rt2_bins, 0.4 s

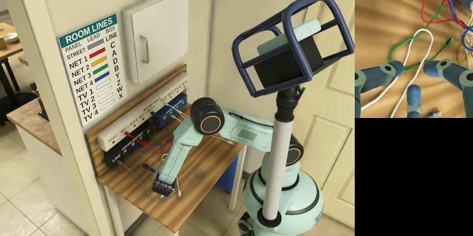R 429 212 96, 51 -63 -59, -51 -77 38, 28, tips 0 -22 146, 19 11 146, -19 11 146. Base. Camera -186 913 1200, 46 -61 -64, -80 -60 -1

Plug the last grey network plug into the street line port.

0 90 111 126 133 129 74 205 128 128 128 128 128 128 128 128 128 128 128 128
